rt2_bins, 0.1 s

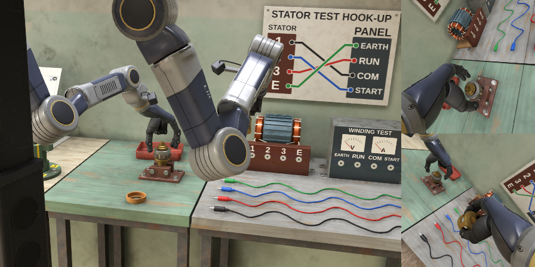R 438 -288 207, 0 0 -100, 84 55 0, 39, tips 15 19 124, 24 73 126, 6 74 125, -10 43 56, -22 42 51. L 495 -26 98, 0 0 -100, -87 49 0, 67, tips 15 -6 124, 24 -88 125, 6 -88 125, -9 -40 66, -21 -39 59. Base. Camera -718 -680 548, 88 39 -28, 41 -91 3

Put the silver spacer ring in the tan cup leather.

0 128 128 128 128 128 128 189 128 128 128 128 128 128 128 128 128 128 128 128 128 128 128 128 128 127 128 128 128 77 128 128 128 128 128 128 128 128 128 128 128 128 128 128 128 128 128 128
